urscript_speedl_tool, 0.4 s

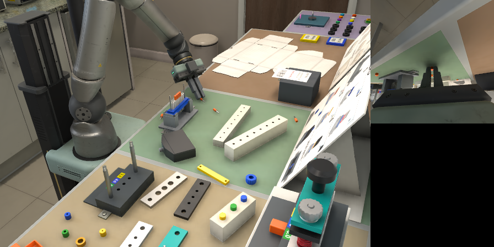R 16 607 1131, 38 70 -60, 85 0 53, 6. Camera 623, -3 54 84, 100 6 0

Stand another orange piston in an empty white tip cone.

speedl(in_tool([-0.051, -0.005, -0.048, 0.01, 0.05, -0.11]), a=5)
rq_move(255)
